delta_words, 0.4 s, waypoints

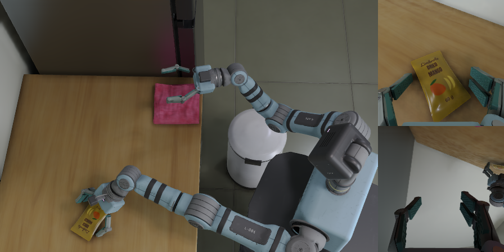R -125 1475 888, -98 -8 -21, 17 29 -94, 85. L -380 1640 501, -63 72 -30, -49 -7 87, 116. Camera 2555, -3 89 45, 100 4 0

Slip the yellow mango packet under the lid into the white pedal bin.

R left 1 down 1 tipaway 0 L right 0 tipaway 0 close 1
